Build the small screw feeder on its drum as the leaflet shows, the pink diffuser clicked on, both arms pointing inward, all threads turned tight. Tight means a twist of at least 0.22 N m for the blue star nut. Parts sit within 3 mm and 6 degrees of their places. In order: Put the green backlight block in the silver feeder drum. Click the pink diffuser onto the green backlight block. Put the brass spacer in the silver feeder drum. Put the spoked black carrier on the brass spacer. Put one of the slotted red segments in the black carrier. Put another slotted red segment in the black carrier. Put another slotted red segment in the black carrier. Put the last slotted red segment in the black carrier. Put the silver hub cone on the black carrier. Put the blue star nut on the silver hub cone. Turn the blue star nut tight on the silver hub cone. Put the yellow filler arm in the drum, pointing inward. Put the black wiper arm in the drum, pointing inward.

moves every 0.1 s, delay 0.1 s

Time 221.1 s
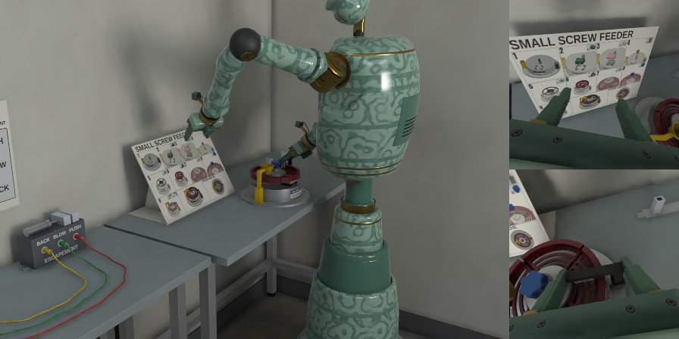C517 R528673819436565541554500584080e588619862 L447632748463569562586501550070e492544667

R500500500
R500500500500500500510
hold
hold
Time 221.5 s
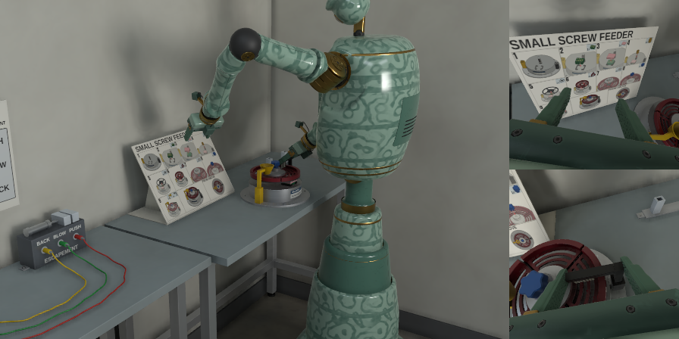C517 R528673819436565541554500584090e588619862 L447632748463569562586501550070e492544667

hold
R500494500
R500484500
R501474504
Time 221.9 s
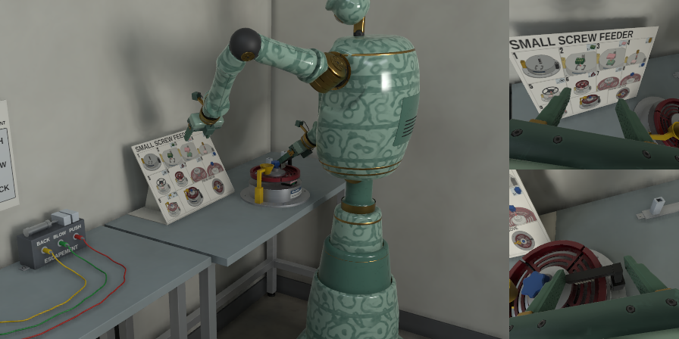C517 R528671819436565541554500584090e588619862 L447632748463569562586501550070e492544667

R502466512
R504468524
R506480537e517469530
R508491545500500500470e523464532
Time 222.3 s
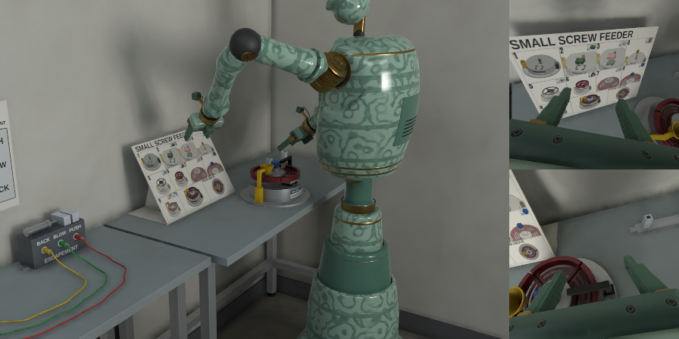C517 R529658827436565541554500584090e592614868 L447632748463569562586500550070e492544667

R508495547e529465529
R507496542e529470522
R506496534e524477515
R504497523
